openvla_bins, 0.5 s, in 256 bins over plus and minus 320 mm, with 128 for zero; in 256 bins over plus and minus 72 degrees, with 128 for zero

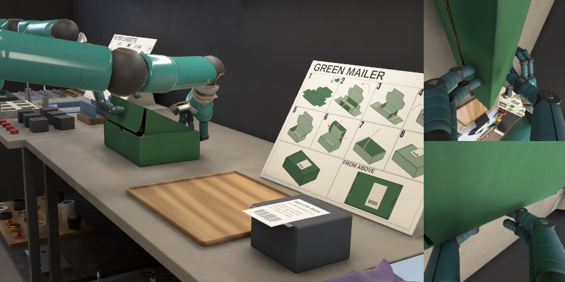R -54 -23 1547, -20 62 76, -48 -74 47, 27, tips 0 -23 146, 12 21 147, -12 22 146. L -220 -105 1500, 67 73 15, 68 -68 26, 45, tips 0 28 145, 12 -38 146, -12 -30 147. Base. Camera 385, 1 -97 -23

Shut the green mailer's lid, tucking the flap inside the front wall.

128 128 128 128 128 128 56 128 128 128 128 128 128 128 128 128 130 129 130 123 125 140 82 128 128 128 128 128 128 128 128 128 128 128 128
